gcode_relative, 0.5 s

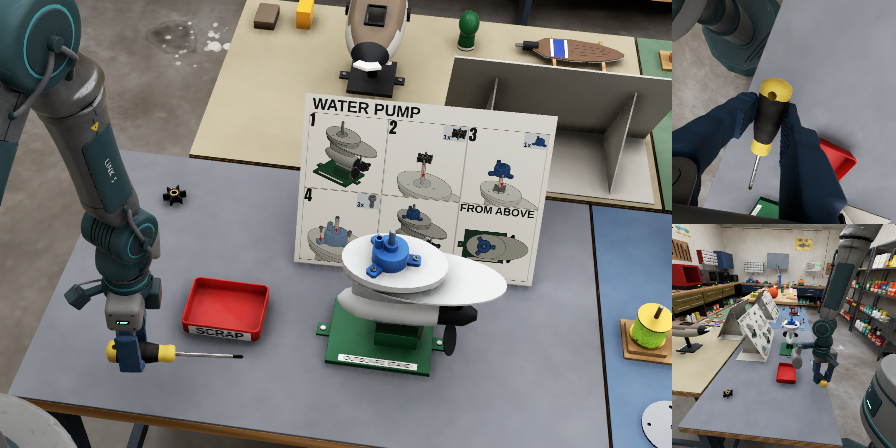R 375 22 87, -6 2 -100, 86 50 -4, 32. Base. Camera -182 -582 1192, 61 30 -73, 47 -88 3

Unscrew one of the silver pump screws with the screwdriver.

G91 G1 X13.7 Y-92.7 Z66.1 A29.2 B20.6 C-21.7 S0.0
